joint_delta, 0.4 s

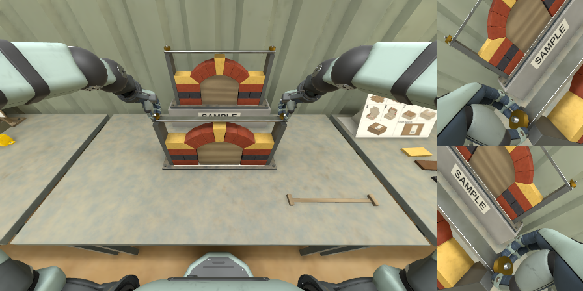R joints 158 23 21 97 31 -24 -23, 562 -235 288, -1 0 -100, 100 4 -1, 24, tips 13 21 104, 19 57 105, 5 58 105, -9 35 48. L joints 159 20 18 98 26 -24 -21, 564 227 288, 0 0 -100, -100 6 0, 23, tips 12 -22 104, 20 -58 106, 5 -57 105, -8 -35 48. Torso joints 722. Base. Head 0 48. Camera 134 -1 604, 67 0 -74, 0 -100 0

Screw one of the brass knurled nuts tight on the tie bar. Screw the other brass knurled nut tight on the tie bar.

R440313524410754438901482t502513497i499493499m500491497r500501500 L426583471364269251118485t501494499i499508498m500504499r500499499 B500500500
